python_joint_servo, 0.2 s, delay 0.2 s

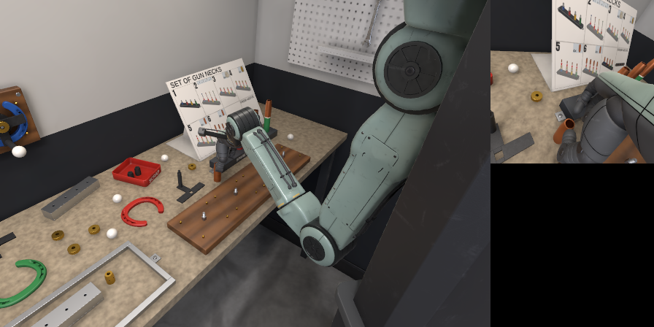R joints -33 4 119 -14 -85 38, 529 261 68, 4 22 -98, 100 -9 2, 19, tips 22 30 129, 23 83 131, 8 53 89, -13 49 79. Torso joints 680. Base. Camera -289 299 644, 81 -13 -57, -12 -99 5
arm.servo_j([-0.573, 0.075, 2.069, -0.247, -1.485, 0.670])
arm.gripper.move(0.019)
arm.move_thumb(0.022, 0.030, 0.129)
arm.move_index(0.023, 0.083, 0.131)
arm.move_middle(0.008, 0.053, 0.089)
arm.move_ring(-0.013, 0.049, 0.079)
torso.move(0.680)
base.move(0.000, 0.000, 0.000)

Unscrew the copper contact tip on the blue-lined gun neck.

arm.servo_j([-0.530, 0.311, 2.028, -0.314, -1.741, 0.493])
arm.move_index(0.022, 0.083, 0.131)
